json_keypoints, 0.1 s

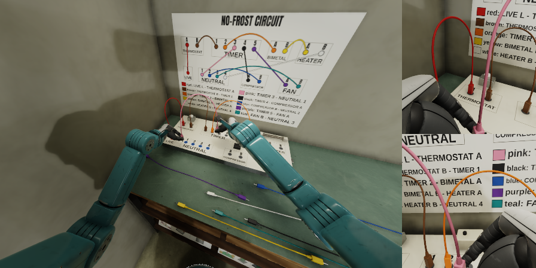R 640 -27 119, 37 59 -72, 87 -50 3, 0, tips 15 37 124, 16 59 126, 7 45 63. L 593 146 100, 35 -61 -71, -87 -49 -1, 0, tips 15 -36 124, 16 -59 126, 7 -44 64. Base. Camera 147 8 524, 74 7 -66, 10 -100 0
{"right": {"points": [596.4, -98.0, 205.0, 631.6, -21.7, 118.8, 648.9, -31.6, 119.4], "thumb": [15.3, 37.2, 124.3], "index": [15.9, 58.8, 125.7], "middle": [6.7, 44.9, 63.0]}, "left": {"points": [550.8, 219.6, 184.4, 584.2, 141.0, 99.5, 601.7, 150.8, 99.8], "thumb": [15.5, -36.4, 124.5], "index": [15.8, -58.6, 126.3], "middle": [6.8, -44.4, 63.9]}, "base": [0.0, 0.0, 0.000]}

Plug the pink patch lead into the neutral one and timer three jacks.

{"right": {"points": [630.0, -106.8, 184.8, 665.6, -30.5, 98.8, 683.0, -40.5, 99.4], "thumb": [17.3, 51.6, 119.2], "index": [18.7, 44.5, 120.5], "middle": [6.7, 44.9, 62.8]}, "left": {"points": [565.1, 215.4, 172.4, 599.8, 137.4, 87.5, 617.2, 147.5, 87.8], "thumb": [17.5, -48.4, 120.5], "index": [17.8, -46.6, 122.3], "middle": [6.6, -44.9, 63.2]}, "base": [0.0, 0.1, 0.000]}
